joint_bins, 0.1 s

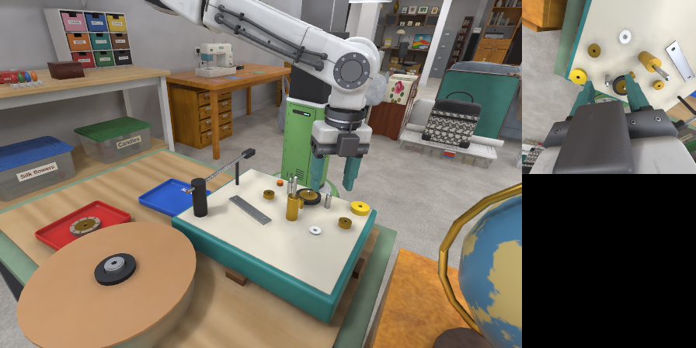R joints -18 86 -110 93 -95 71 -114, 527 421 938, 0 0 -100, 73 -68 0, 57. Torso joints 510. Base. Camera 982 618 1208, -67 -57 -47, -66 75 4

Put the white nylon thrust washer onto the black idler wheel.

128 127 128 117 130 128 116 97 128 128 128 128
